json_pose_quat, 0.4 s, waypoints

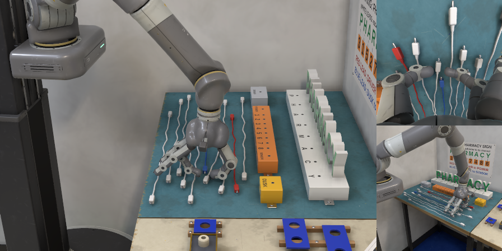R 527 -196 818, -6 -1 -100, -100 2 6, 23, tips 0 -24 158, 30 125 157, 0 21 160, -30 124 157. Base. Camera 768 -1593 1660, -18 88 -44, 98 18 -3
{"arm": {"position": [0.527, -0.196, 0.818], "rotation": [0.025, 0.698, -0.715, -0.020], "gripper": 0.023, "thumb": [0.000, -0.024, 0.158], "index": [0.030, 0.125, 0.157], "middle": [0.000, 0.021, 0.160], "ring": [-0.030, 0.124, 0.157]}, "base": [0.000, 0.000, 0.000]}

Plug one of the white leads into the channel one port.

{"arm": {"position": [0.526, -0.197, 0.803], "rotation": [0.003, 0.681, -0.732, -0.003], "gripper": 0.022, "thumb": [0.000, -0.023, 0.158], "index": [0.030, 0.124, 0.157], "middle": [0.000, 0.022, 0.160], "ring": [-0.030, 0.125, 0.156]}}
